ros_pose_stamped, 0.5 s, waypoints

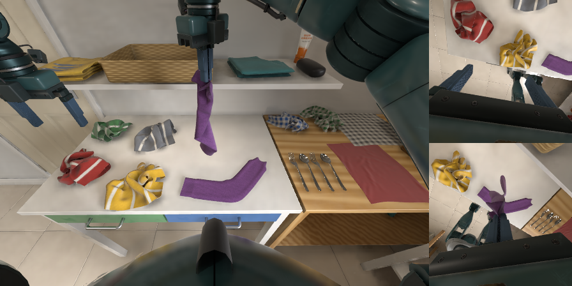R 516 21 1226, 2 -1 -100, 74 -68 2, 3. L 441 405 1138, 0 0 -100, 0 -100 0, 110. Base. Head 0 43. Camera 112 0 1367, 73 0 -68, 0 -100 0
right_pose: {position: {x: 0.5156, y: 0.0212, z: 1.2264}, orientation: {x: 0.915, y: 0.403, z: 0.006, w: 0.006}}
right_gripper: {position: 0.0029}
left_pose: {position: {x: 0.4411, y: 0.4054, z: 1.1380}, orientation: {x: -1.000, y: 0.000, z: 0.000, w: 0.000}}
left_gripper: {position: 0.1100}
base: {forward: 0.0000, left: 0.0000, turn_left: 0.000}
head: {pan: 0.000, tilt: 0.750}

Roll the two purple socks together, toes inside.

right_pose: {position: {x: 0.5119, y: 0.0251, z: 1.2548}, orientation: {x: 0.962, y: 0.272, z: 0.002, w: 0.002}}
right_gripper: {position: 0.0004}
left_pose: {position: {x: 0.4411, y: 0.4055, z: 1.1380}, orientation: {x: -1.000, y: 0.000, z: 0.000, w: 0.000}}
base: {forward: -0.0001, left: -0.0001, turn_left: 0.000}
head: {pan: 0.002, tilt: 0.748}
